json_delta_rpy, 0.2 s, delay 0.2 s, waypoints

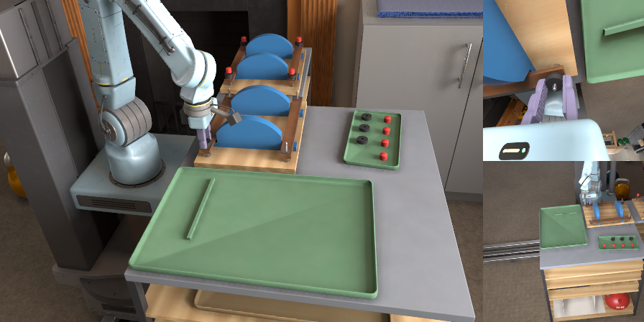R 317 -101 63, 0 0 -100, -2 -100 0, 25. Base. Camera 638 -971 654, -21 79 -58, 98 21 -6

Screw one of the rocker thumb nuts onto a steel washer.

{"arm": {"position": {"x": -1.9, "y": -0.7, "z": -1.0}, "rotation": {"roll": 0.0, "pitch": 0.0, "yaw": -6.0}, "grip": 0.49}, "base": {"forward": 0.1, "left": 0.1, "turn_left": 0.0}}
